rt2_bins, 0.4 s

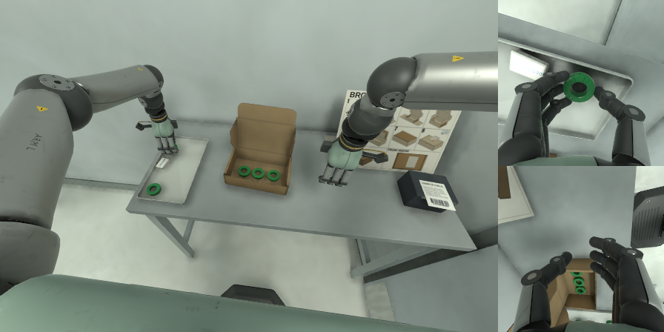R 504 -194 156, 14 -2 -99, -98 12 -14, 27, tips 0 -23 145, 23 22 146, 0 21 146, -23 21 147. L 668 408 30, 0 1 -100, 98 19 0, 44, tips 0 28 144, 23 -26 146, 0 -33 147, -23 -21 145. Base. Camera 132 10 619, 62 7 -78, 12 -99 0

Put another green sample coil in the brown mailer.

0 128 128 128 128 128 128 200 128 128 128 128 128 128 128 128 128 128 128 128 98 92 160 128 128 124 197 128 128 128 128 128 128 128 128 128 128 128 128 128 128 128
